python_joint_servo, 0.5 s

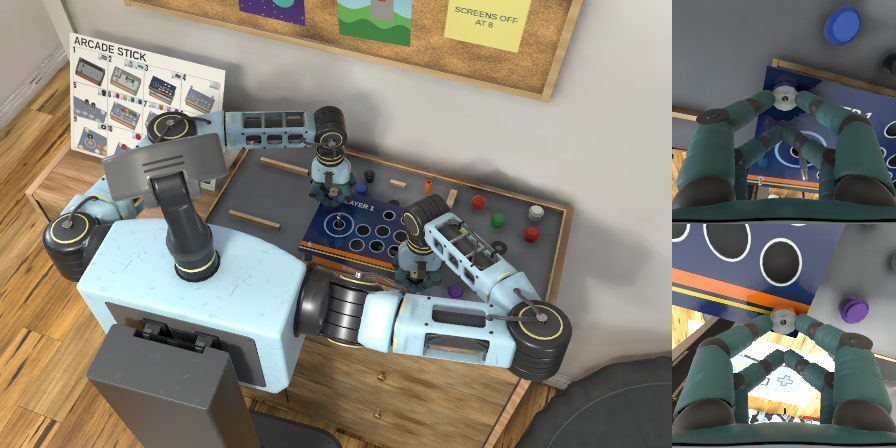R joints 38 95 -48 140 85 -81 124, 313 -314 88, 0 0 -100, 23 -97 0, 17, tips 18 -17 131, 19 16 131, -19 5 127, -19 -5 127. L joints 88 -4 -95 64 -90 85 -13, 483 -88 89, 0 0 -100, 15 -99 0, 17, tips 18 17 131, 19 -16 131, -19 -6 127, -19 4 127. Torso joints 810. Base. Camera -392 -354 1227, 57 17 -81, 26 -96 -1
right.servo_j([0.659, 1.652, -0.833, 2.435, 1.481, -1.410, 2.159])
right.gripper.move(0.017)
right.move_thumb(0.018, -0.017, 0.131)
right.move_index(0.019, 0.016, 0.131)
right.move_middle(-0.019, 0.005, 0.127)
right.move_ring(-0.019, -0.005, 0.127)
left.servo_j([1.537, -0.078, -1.654, 1.114, -1.569, 1.476, -0.225])
left.gripper.move(0.017)
left.move_thumb(0.018, 0.017, 0.131)
left.move_index(0.019, -0.016, 0.131)
left.move_middle(-0.019, -0.006, 0.127)
left.move_ring(-0.019, 0.004, 0.127)
torso.move(0.810)
base.move(0.000, 0.000, 0.000)

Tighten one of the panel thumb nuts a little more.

right.servo_j([0.660, 1.656, -0.832, 2.439, 1.483, -1.409, 2.167])
right.gripper.move(0.002)
right.move_thumb(0.019, 0.000, 0.124)
right.move_index(0.017, -0.012, 0.116)
right.move_middle(-0.019, -0.008, 0.120)
right.move_ring(-0.019, 0.008, 0.120)
left.servo_j([1.539, -0.036, -1.654, 1.157, -1.568, 1.479, -0.819])
left.gripper.move(0.002)
left.move_thumb(0.018, -0.004, 0.122)
left.move_index(0.019, 0.016, 0.113)
left.move_middle(-0.019, 0.013, 0.116)
left.move_ring(-0.019, -0.015, 0.115)
